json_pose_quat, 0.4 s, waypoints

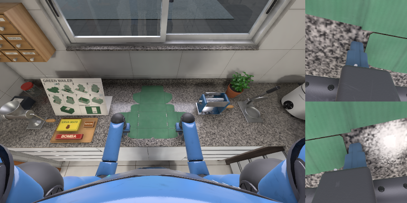R 401 -206 12, 1 0 -100, 0 -100 0, 0. L 402 192 12, 0 0 -100, 0 -100 0, 0. Base. Head -1 56. Camera 100 -1 850, 57 -1 -82, -1 -100 0
{"right": {"position": [0.401, -0.206, 0.012], "rotation": [0.001, -1.000, -0.001, -0.003], "gripper": 0.000}, "left": {"position": [0.402, 0.192, 0.012], "rotation": [0.001, 1.000, 0.000, 0.000], "gripper": 0.000}, "base": [0.000, 0.000, 0.000], "head": [-0.014, 0.969]}

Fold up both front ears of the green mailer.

{"right": {"position": [0.401, -0.204, 0.010], "rotation": [0.001, -1.000, 0.000, -0.002], "gripper": 0.001}, "left": {"position": [0.402, 0.188, 0.012], "rotation": [0.001, 1.000, 0.000, -0.002]}}
